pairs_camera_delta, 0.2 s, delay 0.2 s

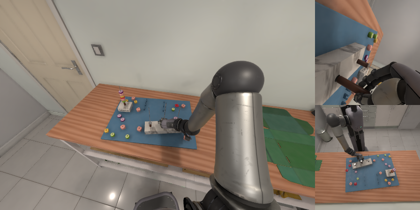R 41 98 645, -14 -19 97, -98 14 -11, 9, tips 14 29 105, 20 51 106, 5 50 105, -8 36 47. Base. Camera 635, 0 -70 -72

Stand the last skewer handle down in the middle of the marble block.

position x=+0 y=+7 z=+8 grip=-9 thumb thumb_x=+0 thumb_y=+11 thumb_z=-4 index index_x=-1 index_y=-8 index_z=-2 middle middle_x=+0 middle_y=-3 middle_z=-1 ring ring_x=+0 ring_y=+0 ring_z=+0 | base forward=+0 left=+0 turn_left=+0.0
